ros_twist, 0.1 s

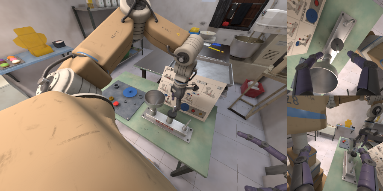R 348 -72 1096, -50 85 -14, 84 52 17, 126, tips 0 -74 146, 0 74 147. L 406 233 1007, 5 -3 -100, -63 -78 -1, 66, tips 0 42 146, 0 -42 146. Base. Head 54 47. Camera 67 64 1436, 41 55 -73, 80 -59 0

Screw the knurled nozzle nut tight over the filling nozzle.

right_twist: {linear: {x: 0.000, y: 0.000, z: 0.000}, angular: {x: 0.00, y: 0.00, z: 0.00}}
right_gripper: {position: 0.126}
right_thumb: {thumb_x: 0.000, thumb_y: 0.000, thumb_z: 0.000}
right_index: {index_x: 0.000, index_y: 0.000, index_z: 0.000}
left_twist: {linear: {x: 0.011, y: 0.155, z: 0.160}, angular: {x: -0.24, y: -0.22, z: 1.28}}
left_gripper: {position: 0.067}
left_thumb: {thumb_x: 0.000, thumb_y: 0.000, thumb_z: 0.000}
left_index: {index_x: 0.000, index_y: 0.000, index_z: 0.000}
cmd_vel: {linear: {x: 0.000, y: 0.000}, angular: {z: 0.00}}
head: {pan: 0.00, tilt: 0.00}
